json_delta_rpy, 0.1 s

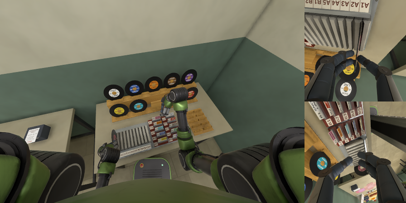R 441 -79 324, -25 28 -93, -97 -8 24, 12, tips 0 -15 145, 12 14 147, -12 14 147. L 269 286 179, 51 1 -86, -20 97 -11, 7, tips 0 13 144, 12 -11 146, -12 -11 146. Base. Camera 102 -1 975, 56 -1 -83, -2 -100 0

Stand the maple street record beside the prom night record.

{"left": {"position": {"x": 1.0, "y": -2.6, "z": 7.5}, "grip": 0.08}}
